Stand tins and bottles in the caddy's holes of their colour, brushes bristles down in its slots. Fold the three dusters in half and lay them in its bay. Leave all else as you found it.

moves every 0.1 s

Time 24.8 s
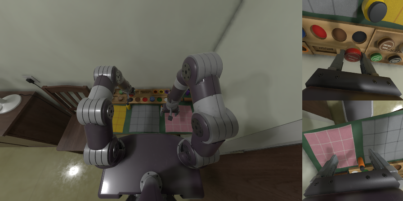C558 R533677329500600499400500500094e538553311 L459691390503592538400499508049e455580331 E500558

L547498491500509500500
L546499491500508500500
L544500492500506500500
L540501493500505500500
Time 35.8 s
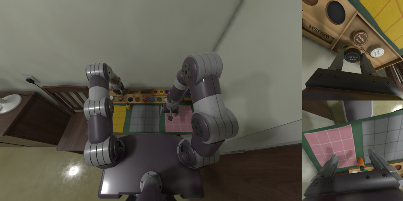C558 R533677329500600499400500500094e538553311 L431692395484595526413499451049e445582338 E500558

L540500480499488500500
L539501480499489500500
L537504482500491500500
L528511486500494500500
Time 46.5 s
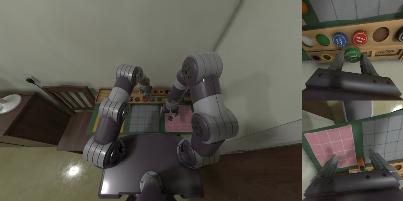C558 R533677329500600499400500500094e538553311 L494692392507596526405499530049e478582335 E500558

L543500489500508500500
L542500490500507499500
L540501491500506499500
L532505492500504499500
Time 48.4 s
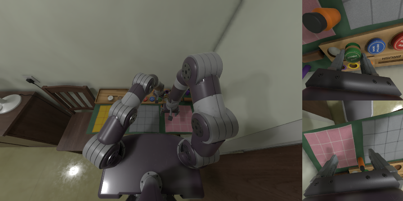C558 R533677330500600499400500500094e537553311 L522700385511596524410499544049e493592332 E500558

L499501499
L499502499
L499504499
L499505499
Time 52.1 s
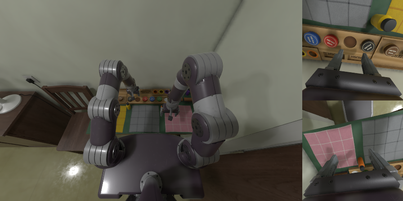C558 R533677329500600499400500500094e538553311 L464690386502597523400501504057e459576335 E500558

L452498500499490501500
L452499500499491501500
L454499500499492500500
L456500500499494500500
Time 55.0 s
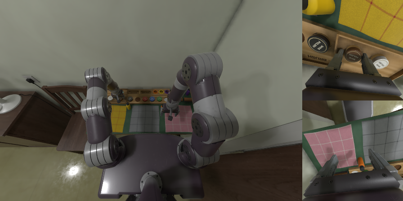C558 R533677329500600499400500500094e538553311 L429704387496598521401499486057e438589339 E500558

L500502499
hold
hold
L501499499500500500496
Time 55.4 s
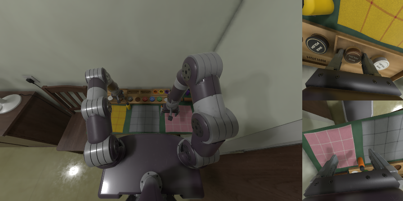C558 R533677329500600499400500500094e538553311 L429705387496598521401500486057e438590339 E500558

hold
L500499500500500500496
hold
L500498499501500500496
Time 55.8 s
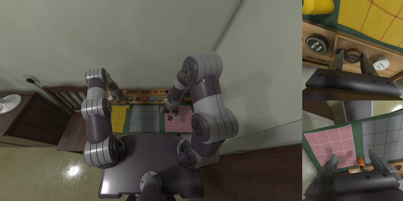C558 R533677329500600499400500500094e538553311 L429705387497598521401500486049e438590339 E500558

hold
L501499499500500500496
L501499499
hold
hold
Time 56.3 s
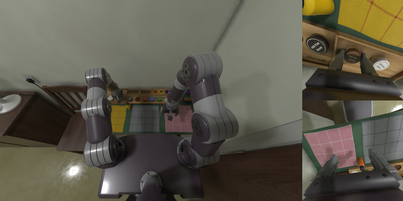C558 R533677329500600499400500500094e538553311 L429705387497598521401500486049e438590339 E500558

L500495499
L501490499
L502480499500501500500
L506473499500502500500
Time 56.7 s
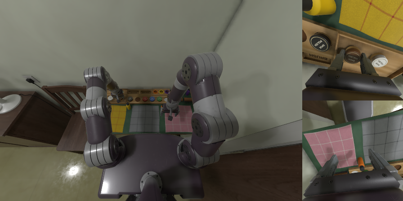C558 R533677329500600499400500500094e538553311 L429701387497598522401500486049e439586338 E500558

L518474499500504500500
L531481498500506500500
L538489498500507500500
L542495498500507500500
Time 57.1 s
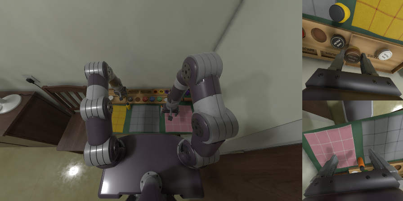C558 R533677329500600499400500500094e538553311 L441693386498597522400499494049e446578336 E500558

L543499497499508500500
L543500497500508500500
L542501497500507499500
L540502497500506499500
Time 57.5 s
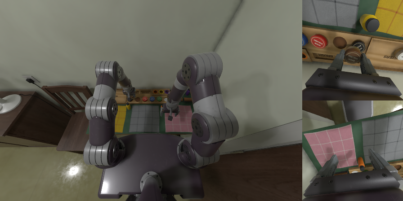C558 R533677329500600499400500500094e538553311 L460693385500598522400499506049e457578336 E500558

L532510497500505500500
L523517498500503500500
L512515499
L503509499
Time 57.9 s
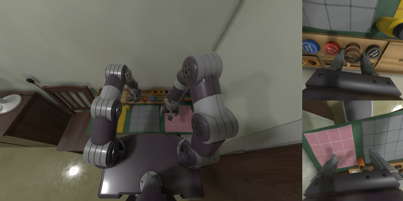C558 R533677329500600499400500500094e537553311 L470699385501598521401499510049e464583337 E500558

hold
hold
L500499499
hold
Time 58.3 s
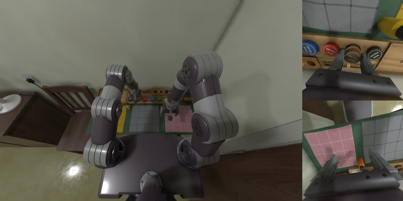C558 R533677329500600499400500500094e538553311 L470700385502598522401499510049e464584338 E500558

hold
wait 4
L499500499
L499501499
L499503500
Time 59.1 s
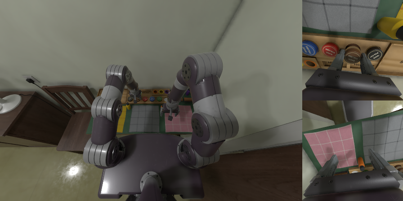C558 R533677329500600499400500500094e538553311 L470701385502598521401499510049e464584338 E500558

L500504500
L500505499
L500505499
L500505499
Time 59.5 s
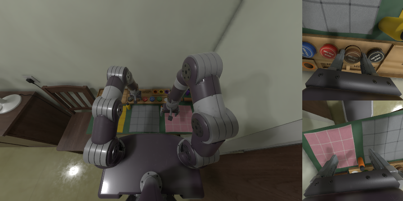C558 R533677329500600499400500500094e538553311 L470703385501598521401499510049e464587339 E500558

L500505499
L500504499
L500502499
hold
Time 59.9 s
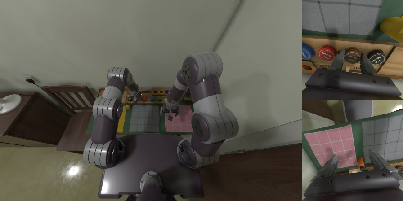C558 R533677329500600499400500500094e538553311 L470705385501598521401499510049e464588339 E500558

hold
L500499499500500500510
L500499499500500500508
hold
hold
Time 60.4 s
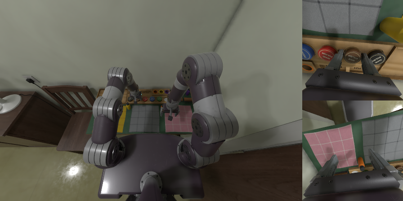C558 R533677329500600499400500500094e538553311 L470705385502598521401499510057e464588339 E500558

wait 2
L500497499
L500493499
L500486499
L498479499
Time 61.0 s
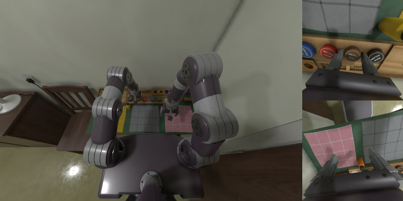C558 R533677329500600499400500500094e538553311 L470702385502598521401499510057e464586338 E500558

L490473499500498500500
L480472500500496500500
L469480501501494500500
L460490501501492500500
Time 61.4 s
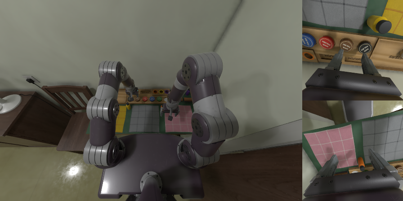C558 R533677329500600499400500500094e537553311 L461692385500597522400499505057e458577336 E500558

L456496501500491500500
L456498500500491500500
L456498500501491500500
L456497500501490501500
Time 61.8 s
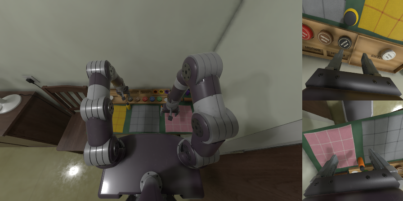C558 R533677329500600499400500500094e538553311 L442691386498597523400500491057e446577335 E500558

L457498500501490501500
L456498501501490501500
L456498501501491501500
L457498501500492500500
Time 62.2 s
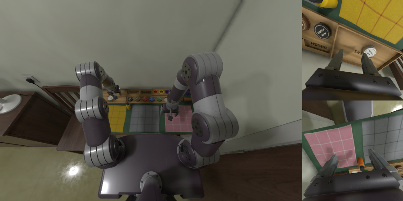C558 R533677329500600499400500500094e538553311 L422690387494597524403500476057e436578334 E500558

L460502501500494500500
L464506500501495501500
L475512499
L488516499
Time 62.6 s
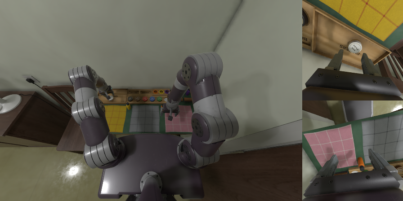C558 R533677329500600499400500500094e538553311 L407693387493597523405500469057e427583333 E500558

L496513499
L500507499
L501502499
hold
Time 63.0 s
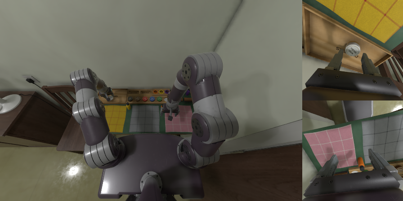C558 R533677329500600499400500500094e538553311 L405698387492597523405500469057e426587334 E500558

hold
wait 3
L502499499
hold
hold
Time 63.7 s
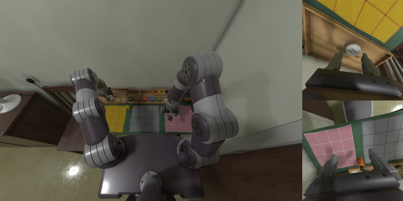C558 R533677329500600499400500500094e538553311 L406698387492597523405500469057e426587334 E500558

hold
L501501499
L501503499
L501506499
L501509499
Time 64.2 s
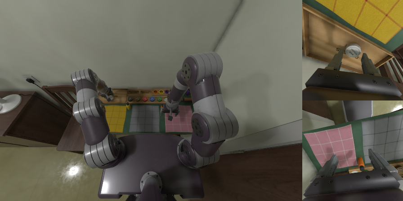C558 R533677329500600499400500500094e538553311 L406699387492597523405500469057e426589334 E500558

L501510499500499500500
L501509499
L501506500
L501505499
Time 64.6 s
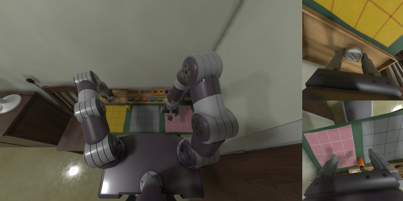C558 R533677329500600499400500500094e538553311 L406704387492597523405500468057e426592335 E500558

hold
hold
hold
L501499499500500500496
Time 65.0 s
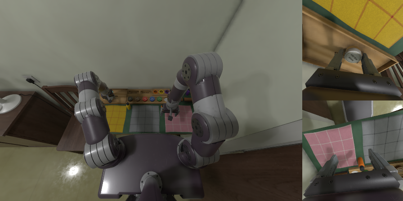C558 R533677329500600499400500500094e538553311 L406705387492597523405500468057e426593335 E500558

hold
L500498499500500500496
hold
L501498500500500500496
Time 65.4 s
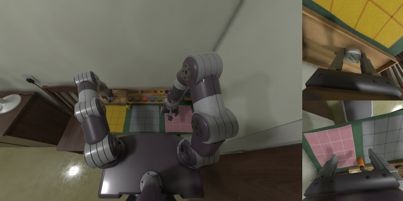C558 R533677329500600499400500500094e538553311 L406705387492597523405500468049e425593335 E500558

hold
L501499499500500500496
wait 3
R502499500 L500497499
R503499502 L500496499
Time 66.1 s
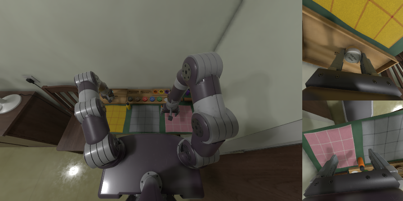C558 R533677330500600499400500500094e538553311 L406704387492597523405500468049e426593335 E500558

R507500506501501500500 L501493499
R510500510501502500494 L501489499
R515499515502502499500 L502483499
R519499519503503499496 L504479499
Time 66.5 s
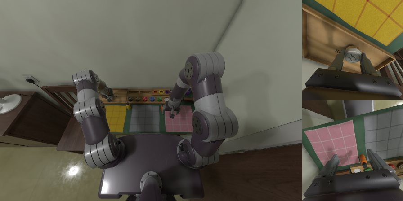C558 R537677334501600501400501502088e541553313 L406700387492597523405500468049e426589334 E500558

R523499523504505499500 L511477499500501500500
R525499526504506499495 L519478499500502500500
R527499529505507498500 L530485499500503500500
R528499530505508498496 L538493499500505500500
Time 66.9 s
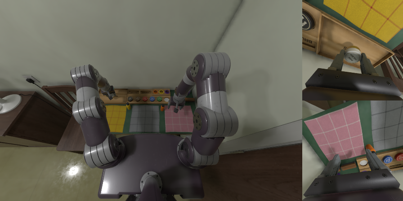C558 R546677344502600505400501509079e547555316 L412692387492597523405500470049e431581334 E500558

R528499531506508498500 L542497499500507500500
R528499531506508498495 L545499499500508500500
R528499530507509498500 L545499498500509500500
R528498529507509498495 L545499498500510499500
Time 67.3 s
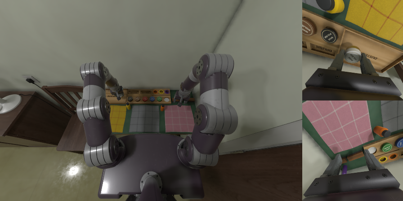C558 R559677360506599514403503523070e553559319 L433692387495597524402499482049e442578334 E500558

R527498530507509498500 L546499498500510499500
R527498530506509498496 L546499499500510499500
R528499530506509497500 L546499499500511500500
R527499530507509497495 L545499499500512500500
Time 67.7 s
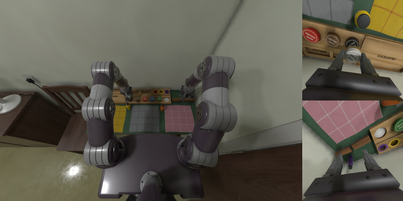C558 R571677373511597521407503537061e559563323 L453692386499597524400499498049e454577335 E500558

R526500530507508498500 L545499498500512499500
R525502529506508498496 L545499498500512499500
R524505529505507498500 L546499499501512499500
R522508528505506499496 L546499499501512499500
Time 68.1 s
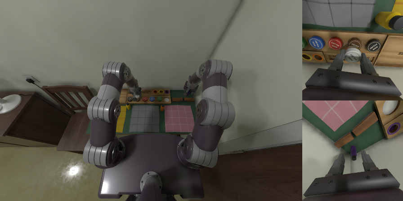C558 R580679385516595527411502546052e563571327 L471691386503597524401499515049e465578334 E500558

R519510525504505499500 L546499498500512500500
R515511521504504499500 L545499498500512500500
R510511515503503499500 L545500498500511499500
R506509511502502499500 L545499499500511499500
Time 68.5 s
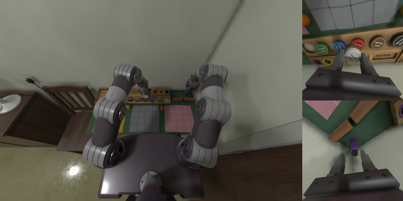C558 R589685396519593530415500553048e566580332 L494692385508597524406499534049e476580333 E500558

R503505507 L545499499500511499500
R501501503501501499497 L544499498500510499500
R500500500501501499497 L544499498500509499500
R499499499501500500500 L544499499501508499500
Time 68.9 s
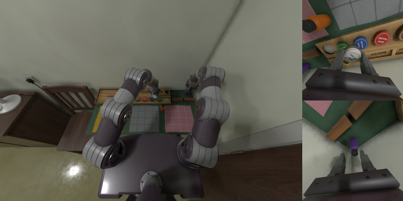C558 R590686398520593531416500554045e566583333 L512692385511597522411499546049e486584331 E500558

L542499499501507500500
L538499499500505500500
L534501499500504499500
L530504499
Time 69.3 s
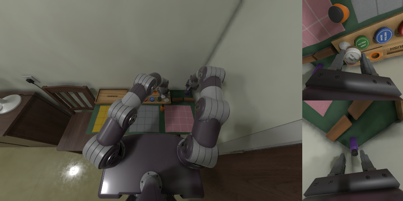C558 R590686398520593532416500554045e566583333 L532692385513597521417499555049e495591329 E500558

L522509499
L514513498
L506513499
L502510499
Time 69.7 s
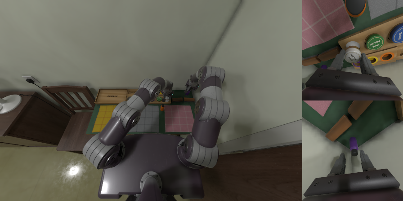C558 R590686398520593532416500554045e566583333 L539697385513597521417500556049e499599328 E500558

L499506499
L499502499
hold
L499499499
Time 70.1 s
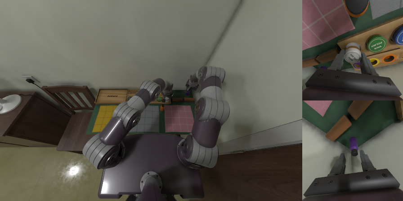C558 R590686398520593532416500554045e566583333 L540699385514597521417500556049e499601328 E500558

hold
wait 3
R498498498 L498498498
R498497498 L497499498
hold
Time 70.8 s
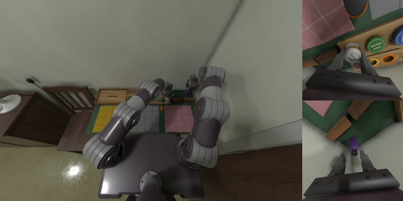C558 R589686398520593532416500554045e566582333 L539699384514597521417500556049e499600328 E500558

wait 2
L499499499
L499500499
L499503498
L499504498
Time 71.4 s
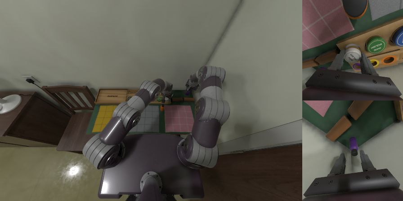C558 R589686398520593532416500554045e566582333 L539700384514597521417500556049e499601328 E500558

L499504499
L499505499
L499505499
L499505499
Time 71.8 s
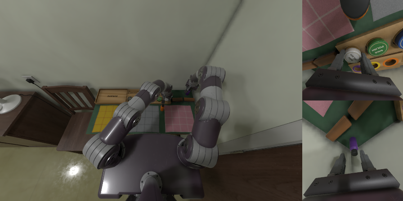C558 R589686398520593532416500554045e566582333 L539703384514597521417500556049e499604328 E500558

L499503499
L499501499
hold
hold
hold
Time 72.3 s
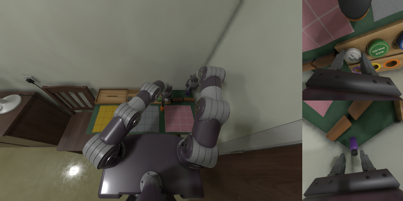C558 R589686398520593532416500554045e566582333 L539705384514597521417500556049e499605328 E500558

L499499499500500500510
L499499499500500500509
hold
hold
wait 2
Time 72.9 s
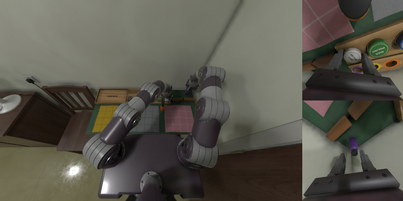C558 R589686398520593532416500554045e566582333 L539705384514597521417500556058e499605329 E500558

L499496498
L499491498
L498482498
L497476497
